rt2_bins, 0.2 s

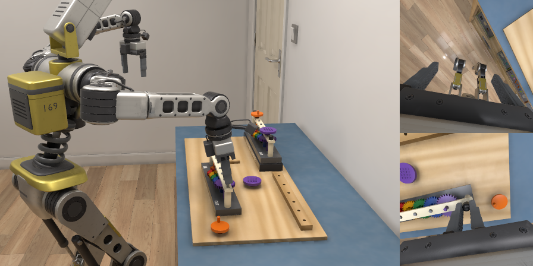R 177 -573 122, 14 -11 -99, -62 -79 0, 15. L 387 116 290, 0 0 -100, 0 -100 0, 110. Base. Camera -598 -1260 610, 66 67 -33, 71 -70 -1

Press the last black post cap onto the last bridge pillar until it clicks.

0 128 128 123 128 128 128 255 128 128 128 128 128 128 0 128 128 128
